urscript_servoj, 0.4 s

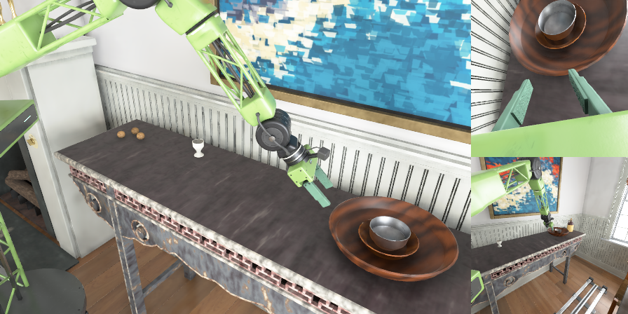R joints 13 61 84 2 -5 10, 1116 -237 113, 63 -14 -77, -36 -93 -12, 68. Torso joints 816. Base. Camera 811 -1042 688, 6 87 -48, 100 -7 -1
servoj([0.2204, 1.0655, 1.4664, 0.0266, -0.0869, 0.1666])
rq_move(88)
set_torso([0.816])
set_base([0.000, 0.000, 0.0000])

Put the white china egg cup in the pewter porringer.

servoj([0.1552, 0.9965, 1.6909, 0.0031, -0.2345, 0.1495])
set_base([0.000, 0.000, 0.0001])
